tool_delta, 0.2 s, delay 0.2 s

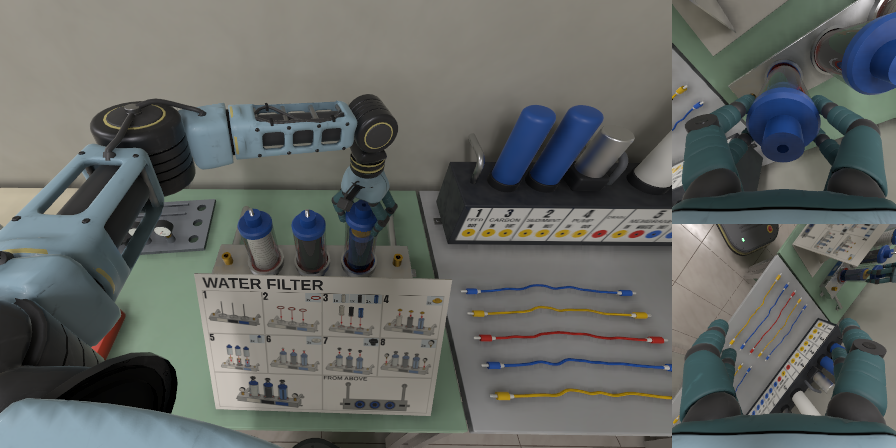R 530 254 31, -37 88 30, -59 -48 65, 112, tips 19 -66 131, 19 66 131, -19 66 131, -19 -66 131. L 54 487 427, 1 100 1, -86 0 52, 55, tips 19 35 130, 19 -36 131, -19 -36 131, -19 35 131. Base. Head 25 50. Camera 1508, 0 76 64, 100 0 0

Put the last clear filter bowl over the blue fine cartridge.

Rt500500500i500500500m500500500r500500500 L499500514500500500485t499481496i503533491m503533491r503469491 B500500500 E499500
